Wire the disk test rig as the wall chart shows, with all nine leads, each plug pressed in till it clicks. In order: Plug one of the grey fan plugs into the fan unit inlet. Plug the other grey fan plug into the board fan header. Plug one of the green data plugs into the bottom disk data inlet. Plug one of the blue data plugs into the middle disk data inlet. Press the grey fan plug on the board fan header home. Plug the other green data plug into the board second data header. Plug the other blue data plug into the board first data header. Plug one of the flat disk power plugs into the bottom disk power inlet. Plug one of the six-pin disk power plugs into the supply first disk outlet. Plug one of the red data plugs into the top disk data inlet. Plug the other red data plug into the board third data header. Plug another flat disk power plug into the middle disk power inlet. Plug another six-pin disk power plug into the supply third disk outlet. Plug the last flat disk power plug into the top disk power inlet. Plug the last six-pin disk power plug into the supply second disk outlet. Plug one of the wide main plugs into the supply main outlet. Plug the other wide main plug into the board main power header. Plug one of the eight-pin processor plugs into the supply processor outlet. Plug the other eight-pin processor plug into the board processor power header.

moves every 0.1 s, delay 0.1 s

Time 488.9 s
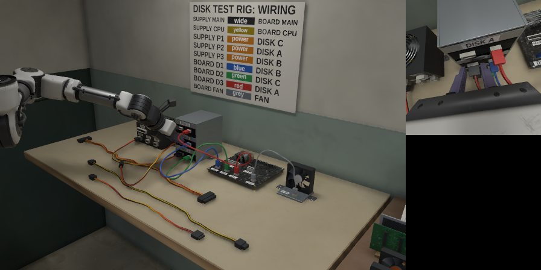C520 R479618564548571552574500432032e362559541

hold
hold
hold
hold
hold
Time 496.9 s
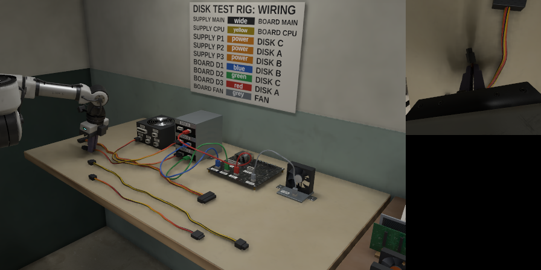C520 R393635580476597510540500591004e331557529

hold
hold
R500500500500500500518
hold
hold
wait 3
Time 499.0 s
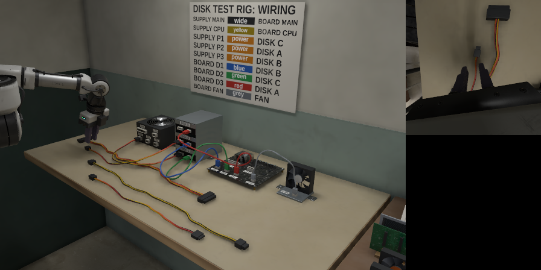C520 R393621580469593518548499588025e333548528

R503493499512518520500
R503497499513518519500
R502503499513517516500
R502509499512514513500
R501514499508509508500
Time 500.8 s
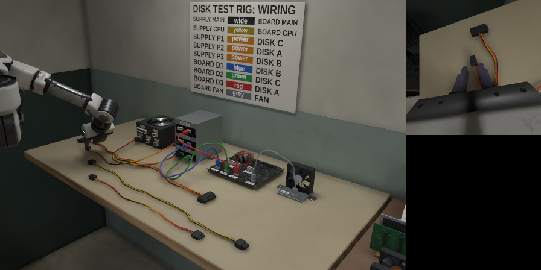C520 R390629584453571552574500567025e340545532

R491515510e499507501
R495512505e500504501
R498508502
hold
R500503500
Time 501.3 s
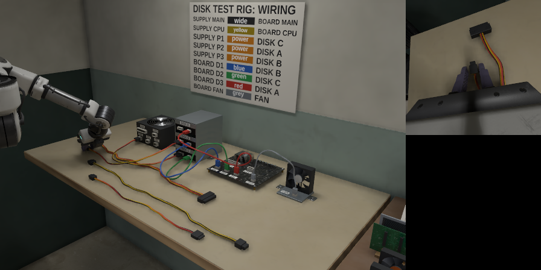C520 R387634587453571553575500567025e340547532

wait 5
R500502500500500499474
hold
hold
hold
hold
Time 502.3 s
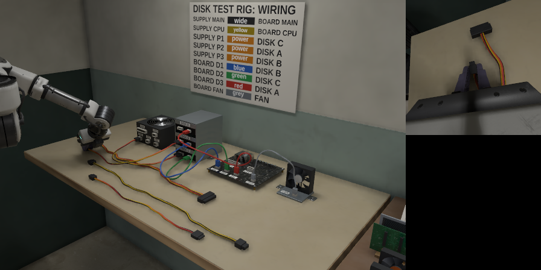C520 R387634587453571553574500567016e340547532

hold
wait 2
R500489500500502500500
R501476499500505500500
R504462496500511500500
R510458493500517500500e477480481
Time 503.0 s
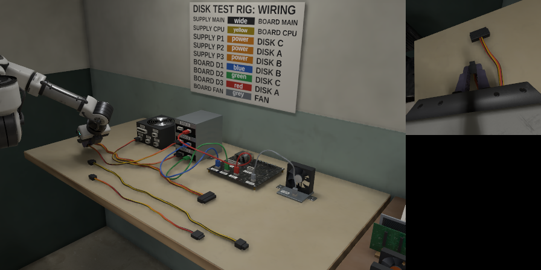C520 R388626587457571556579500561016e337541529

R520461488500524500500e472493480
R528468483500528500500e471500481
R534475479500531500500e479495483
R537480477500532500500e480500485
R539485476500533500500e481508487
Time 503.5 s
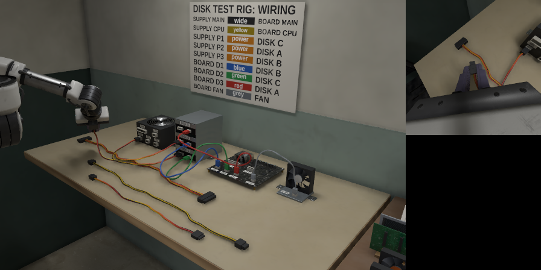C520 R401610578487571569598500518016e325538520

R539488476500533500500e484508488
R539491477500533500500e487499488
R539493477500533500500e489496489
R539496479500533500500
R539500482500532500500
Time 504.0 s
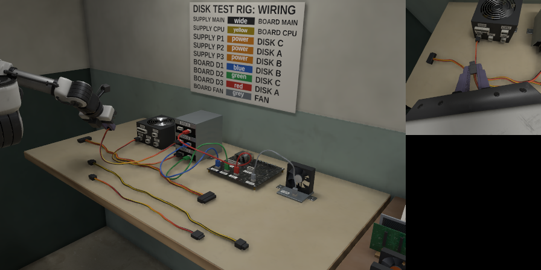C520 R421606566526571566593500462016e319539515

R539514494500529500500
R538528507500524499500
R535541522499515499500
R532546529499507500500
R528543531500503500500
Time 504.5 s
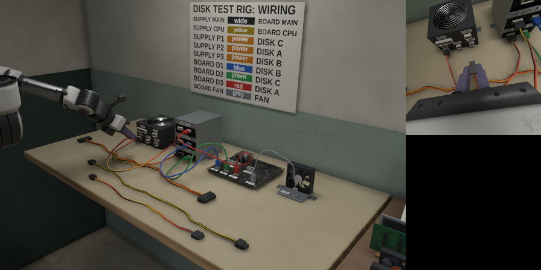C520 R439619570547571552574500433016e326549524

R525535528500501500500
R519524523
R514515517
R507507509
R502503504
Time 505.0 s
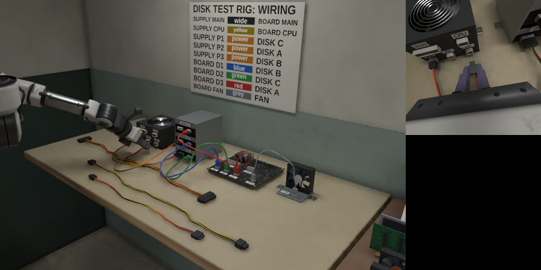C520 R448631580548571552573500432016e336558532

hold
hold
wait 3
R503500504
R507501508499500500500
R508501509
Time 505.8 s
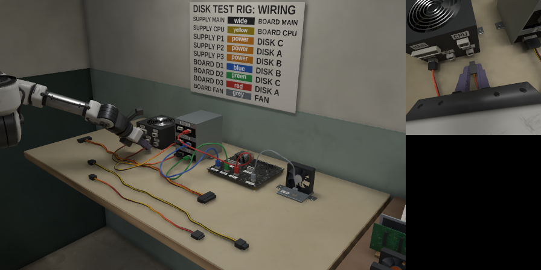C520 R449631581548571552574500432016e338558533

R506501508
R505500507
R505500507
R507500507
R508501508
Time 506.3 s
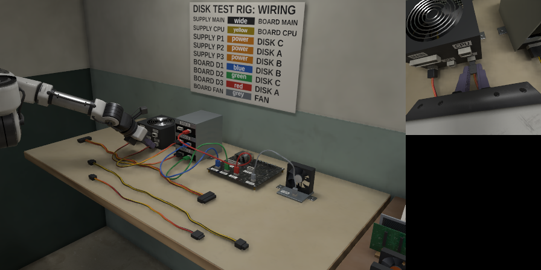C520 R452631585548571551574499432016e341557534

R508501509
R508502509
R508502509
hold
R503501503
